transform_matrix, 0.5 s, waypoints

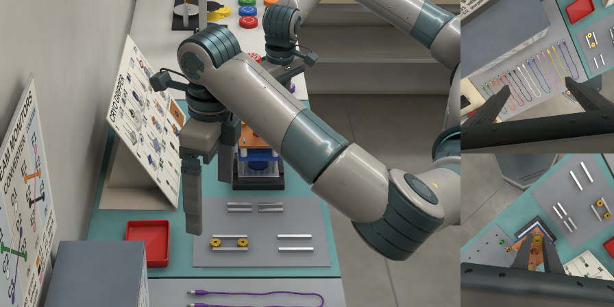R 518 -56 976, -1 0 -100, 45 89 0, 23. L 452 560 1212, 0 0 -100, 0 -100 0, 128. Base. Camera 105 1450 1979, 27 -77 -58, -94 -34 1
right matrix: -0.895 0.446 -0.005 0.518 0.446 0.895 -0.001 -0.056 0.004 -0.003 -1.000 0.976; gripper: 0.023
left matrix: 1.000 0.002 -0.002 0.452 0.002 -1.000 -0.001 0.560 -0.002 0.001 -1.000 1.212; gripper: 0.128
base: 0.000 0.000 0.000

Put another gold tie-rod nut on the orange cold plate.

right matrix: -0.895 0.446 -0.005 0.519 0.446 0.895 -0.001 -0.057 0.004 -0.003 -1.000 0.948; gripper: 0.013
left matrix: 1.000 0.002 -0.001 0.452 0.001 -1.000 0.000 0.560 -0.001 0.000 -1.000 1.212
